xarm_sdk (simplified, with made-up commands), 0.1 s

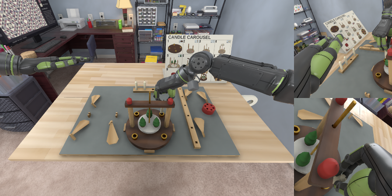R 500 -68 119, 0 0 -100, 26 97 0, 6, tips 15 35 124, 24 55 125, 7 56 125, -10 43 56, -22 42 51. L 474 269 239, -2 -56 -83, -71 59 -38, 29, tips 56 -104 74, 27 -143 97, 4 -153 102, -18 -145 97, -40 -123 85. Base. Head 0 42. Camera 107 2 499, 74 0 -67, 0 -100 0
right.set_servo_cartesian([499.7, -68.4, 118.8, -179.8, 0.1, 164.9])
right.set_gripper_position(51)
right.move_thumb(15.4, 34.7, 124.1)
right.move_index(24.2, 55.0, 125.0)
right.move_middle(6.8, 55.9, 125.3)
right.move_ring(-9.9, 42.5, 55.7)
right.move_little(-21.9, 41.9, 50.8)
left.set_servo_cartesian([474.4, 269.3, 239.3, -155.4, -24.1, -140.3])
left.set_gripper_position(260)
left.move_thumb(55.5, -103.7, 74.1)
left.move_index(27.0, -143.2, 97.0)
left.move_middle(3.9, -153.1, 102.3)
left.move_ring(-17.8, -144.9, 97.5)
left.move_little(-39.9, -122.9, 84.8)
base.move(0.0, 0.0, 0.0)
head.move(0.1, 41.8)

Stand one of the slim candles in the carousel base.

right.set_servo_cartesian([501.0, -67.9, 114.8, -178.4, 1.0, 164.9])
right.set_gripper_position(0)
right.move_thumb(16.0, 44.9, 121.0)
right.move_index(23.0, 50.4, 123.3)
right.move_middle(6.4, 50.3, 122.5)
right.move_ring(-10.0, 42.8, 55.5)
right.move_little(-21.5, 41.9, 50.7)
left.set_gripper_position(264)
left.move_thumb(56.1, -103.6, 74.2)
left.move_index(26.5, -144.1, 96.7)
left.move_middle(3.9, -153.2, 102.2)
left.move_ring(-17.2, -145.2, 97.2)
base.move(-0.1, 0.2, 0.0)
